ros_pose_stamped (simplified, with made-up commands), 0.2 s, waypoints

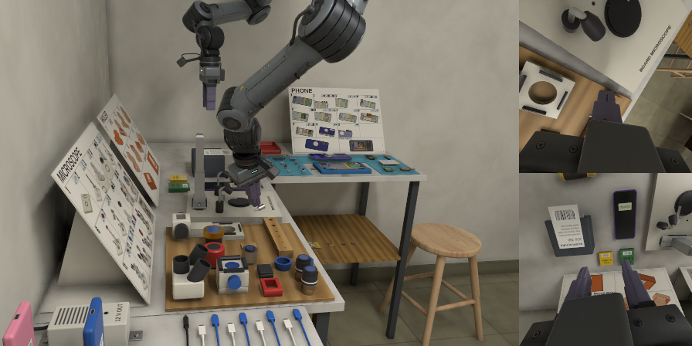R 300 -300 262, 0 0 -100, 0 100 0, 46. L 253 92 82, -25 -27 -93, -92 -23 31, 0. Base. Camera 582 1158 515, -29 -91 -31, -96 29 5
right_pose: {position: {x: 0.3002, y: -0.3000, z: 0.2620}, orientation: {x: 0.000, y: 1.000, z: 0.000, w: 0.000}}
right_gripper: {position: 0.0463}
left_pose: {position: {x: 0.2532, y: 0.0918, z: 0.0820}, orientation: {x: 0.783, y: -0.593, z: -0.016, w: 0.186}}
left_gripper: {position: 0.0000}
base: {forward: 0.0000, left: 0.0000, turn_left: 0.000}

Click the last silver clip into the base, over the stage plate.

right_pose: {position: {x: 0.2999, y: -0.2997, z: 0.2621}, orientation: {x: 0.004, y: 1.000, z: 0.000, w: 0.002}}
left_pose: {position: {x: 0.2397, y: 0.0533, z: 0.1162}, orientation: {x: 0.809, y: -0.456, z: -0.034, w: 0.369}}
left_gripper: {position: 0.0005}
base: {forward: -0.0002, left: -0.0001, turn_left: 0.000}
